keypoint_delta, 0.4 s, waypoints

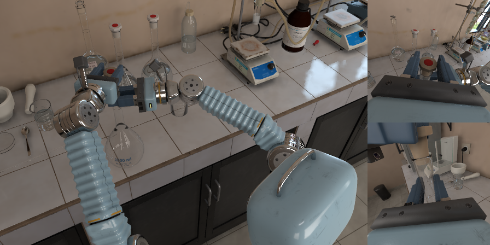R -199 666 742, -99 5 -8, -8 0 100, 26. L -189 571 742, 16 17 97, 99 0 -16, 41. Camera 939, 0 72 70, 100 0 0

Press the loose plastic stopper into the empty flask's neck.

R500500500498499526502499474 L500521501490504501510504498
